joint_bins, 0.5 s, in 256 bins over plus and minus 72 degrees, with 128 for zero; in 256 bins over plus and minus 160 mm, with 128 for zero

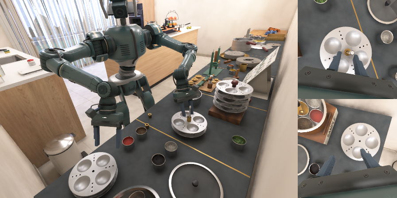R joints 97 53 -114 86 -113 68 86, 574 -404 919, 33 -33 -89, -70 -71 0, 76. L joints 75 16 -90 75 -122 66 50, 595 23 868, 41 -12 -90, -26 -97 1, 36. Torso joints 397. Base. Camera 1002 -474 1350, -72 46 -52, 57 82 -7

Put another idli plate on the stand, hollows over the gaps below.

117 126 128 109 128 127 145 176 137 141 132 158 132 143 139 97 129 128 128 128
